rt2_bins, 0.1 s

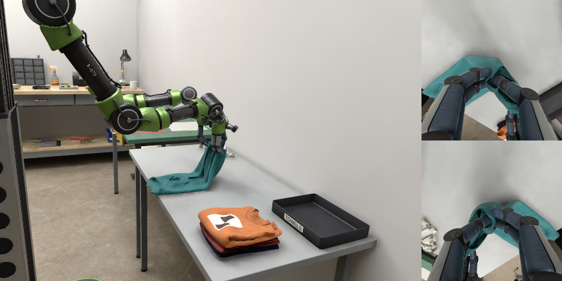R 698 -59 966, 13 10 -99, -76 -62 -17, 0, tips 0 -8 143, 12 8 144, -12 9 145. L 697 55 966, 14 -11 -98, 77 -62 18, 0, tips 0 7 143, 12 -8 144, -12 -9 145. Base. Camera 122 -1243 1372, 39 88 -27, 92 -40 5

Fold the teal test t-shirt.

0 120 128 129 128 128 128 255 128 128 128 128 128 128 128 128 128 120 128 129 128 128 128 255 128 128 128 128 128 128 128 128 128 128 128 128
